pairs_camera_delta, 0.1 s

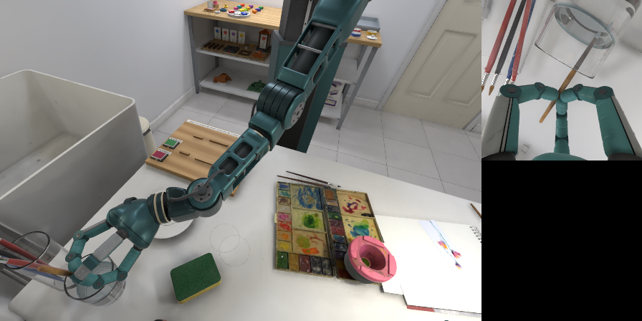R -264 193 349, -59 66 -47, 81 45 -38, 2, tips 0 -15 135, 6 3 136, -6 3 137. Base. Camera 539, 5 -69 -72

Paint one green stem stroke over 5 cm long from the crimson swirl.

position x=-7 y=-4 z=+3 rotation rx=-0.1 ry=+0.0 rz=+0.0 grip=-2 thumb thumb_x=+0 thumb_y=+13 thumb_z=-9 index index_x=-16 index_y=-9 index_z=-15 middle middle_x=+15 middle_y=-9 middle_z=-15 | base forward=+0 left=+0 turn_left=+0.0
